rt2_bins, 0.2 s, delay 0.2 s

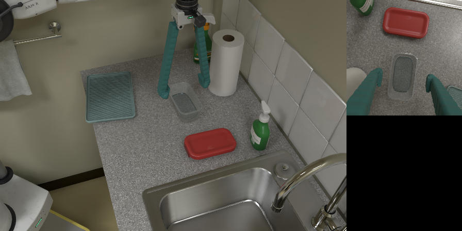R 601 605 117, 0 -2 -100, -66 -75 1, 126. Camera 979 -234 955, -31 61 -73, 90 44 0

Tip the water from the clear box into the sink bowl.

0 128 128 128 128 128 128 86
